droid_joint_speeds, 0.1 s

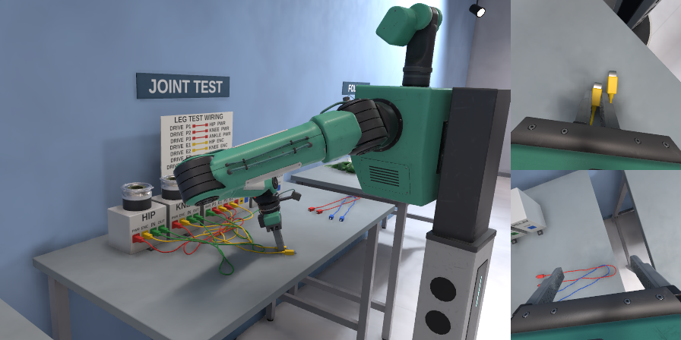R joints 113 83 -107 110 -96 75 -153, 554 -499 293, 38 0 -93, 0 -100 0, 110. L joints 59 57 -93 126 76 -71 -70, 343 190 19, -23 -20 -95, -66 75 0, 14. Torso joints 692. Camera -418 1121 537, 67 -71 -22, -72 -70 4

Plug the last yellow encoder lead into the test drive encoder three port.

[0.00, 0.00, 0.00, 0.00, 0.00, 0.00, 0.00, 0.00, 0.17, 0.11, 0.24, 0.19, 0.32, -0.11, 0.25, 1.00, 0.001]
